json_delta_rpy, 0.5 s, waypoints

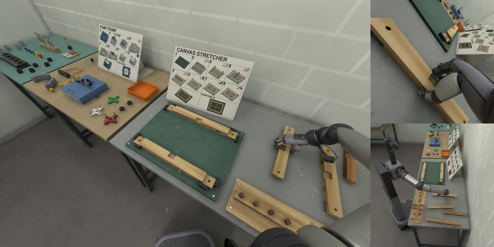R 400 -501 4, 0 0 -100, 61 79 0, 34, tips 14 16 104, 17 62 105, 3 62 105, -11 61 102. Base. Head -8 49. Camera 127 -14 585, 65 -9 -76, -14 -99 0

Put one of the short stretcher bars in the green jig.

{"arm": {"position": {"x": 0.8, "y": 0.0, "z": 27.1}, "grip": 0.24, "thumb": {"thumb_x": 2.6, "thumb_y": 38.3, "thumb_z": -15.5}, "index": {"index_x": -0.5, "index_y": -23.0, "index_z": -7.0}, "middle": {"middle_x": 0.5, "middle_y": -11.1, "middle_z": -3.3}, "ring": {"ring_x": 0.5, "ring_y": -6.0, "ring_z": -1.4}}, "base": {"forward": -0.1, "left": 0.0, "turn_left": 0.0}}
